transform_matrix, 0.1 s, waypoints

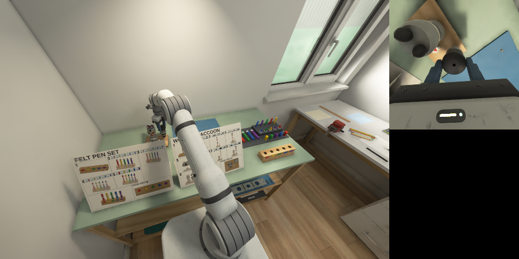R 744 133 129, -1 1 -100, 76 -65 -1, 51. Base. Camera 3 124 755, 70 -23 -68, -31 -95 0
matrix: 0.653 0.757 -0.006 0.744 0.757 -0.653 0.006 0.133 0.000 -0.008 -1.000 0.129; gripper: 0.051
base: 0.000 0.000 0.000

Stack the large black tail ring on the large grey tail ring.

matrix: 0.655 0.756 0.001 0.745 0.756 -0.655 0.009 0.133 0.007 -0.005 -1.000 0.126; gripper: 0.042
